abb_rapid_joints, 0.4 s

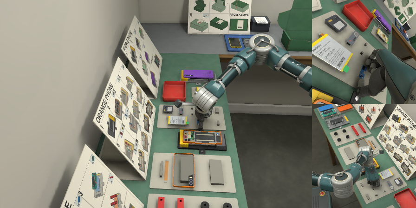R joints 105 32 -117 98 78 -100 137, 542 -181 -4, -7 -2 -100, 25 -97 0, 27, tips 16 17 107, 16 76 107, 6 43 74, -10 40 66, -21 39 60. Torso joints 559. Base. Camera 378 825 833, 27 -76 -59, -94 -33 -2
MoveAbsJ [104.7,32.4,-117.1,98.5,77.6,-99.9,137.4], vmax, fine, tool0;
g_MoveTo 27.2;
Set_thumb [15.8,17.5,106.6];
Set_index [16.3,76.0,107.1];
Set_middle [6.3,43.4,74.0];
Set_ring [-9.7,40.2,65.8];
Set_little [-21.0,38.8,59.8];
Set_torso [558.6];
Set_base [0.0,0.0,0.0];

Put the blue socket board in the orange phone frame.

MoveAbsJ [104.6,32.4,-117.1,98.4,77.6,-99.8,137.4], vmax, fine, tool0;
g_MoveTo 18.6;
Set_thumb [16.8,22.5,106.6];
Set_index [17.0,68.0,107.7];
Set_middle [6.3,43.6,73.3];
Set_ring [-9.8,40.2,65.9];
Set_little [-20.7,38.8,59.8];
Set_base [0.1,0.1,0.0];
